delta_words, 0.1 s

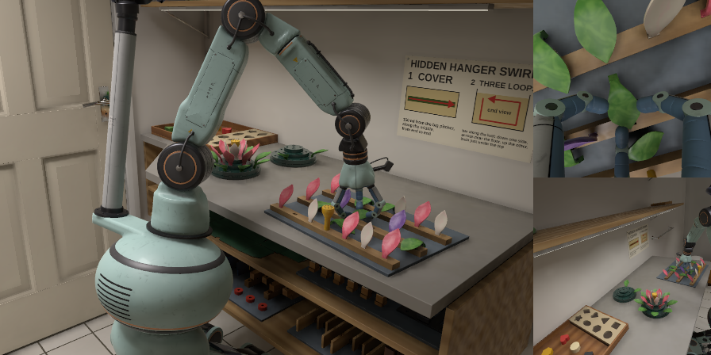R 247 472 1116, 15 99 5, -21 8 -97, 39, tips 0 -27 133, 24 14 134, -24 14 133. Base. Camera 499, 1 32 95, 100 -2 0

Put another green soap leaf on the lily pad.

R down 1 close 15t500502498i495497497m506497496 B500500500
